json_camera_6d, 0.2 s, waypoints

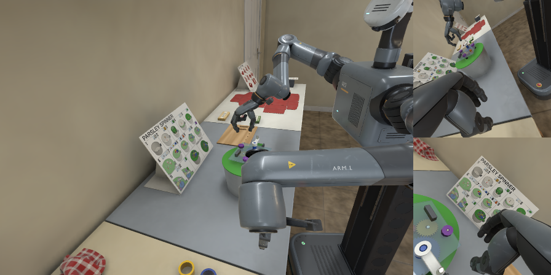R 169 -40 1014, 8 88 46, -98 -1 18, 39, tips 17 19 123, 26 75 125, 6 74 125, -13 40 66. L 133 237 544, 9 88 46, -9 47 -88, 31, tips 17 -23 123, 26 -70 125, 6 -70 125, -13 -40 66. Base. Camera 662, -7 -88 -47
{"right": {"position": [0.169, -0.040, 1.014], "rotation": [-0.165, 0.467, -0.869, -0.983, -0.009, 0.182], "gripper": 0.039, "thumb": [0.017, 0.019, 0.123], "index": [0.026, 0.075, 0.125], "middle": [0.006, 0.074, 0.125], "ring": [-0.013, 0.040, 0.066]}, "left": {"position": [0.133, 0.237, 0.544], "rotation": [0.992, -0.034, -0.124, -0.093, 0.470, -0.878], "gripper": 0.031, "thumb": [0.017, -0.023, 0.123], "index": [0.026, -0.070, 0.125], "middle": [0.006, -0.070, 0.125], "ring": [-0.013, -0.040, 0.066]}, "base": [0.000, 0.000, 0.000]}

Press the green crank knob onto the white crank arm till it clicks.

{"right": {"position": [0.161, -0.048, 1.063], "rotation": [-0.278, 0.468, -0.839, -0.958, -0.069, 0.279], "gripper": 0.039, "thumb": [0.017, 0.019, 0.123], "index": [0.026, 0.075, 0.125], "middle": [0.006, 0.074, 0.125], "ring": [-0.013, 0.040, 0.066]}, "left": {"position": [0.133, 0.237, 0.543], "rotation": [0.992, -0.034, -0.124, -0.093, 0.470, -0.878], "gripper": 0.030, "thumb": [0.017, -0.023, 0.123], "index": [0.026, -0.070, 0.125], "middle": [0.006, -0.071, 0.124], "ring": [-0.013, -0.040, 0.066]}, "base": [0.000, 0.000, 0.000]}
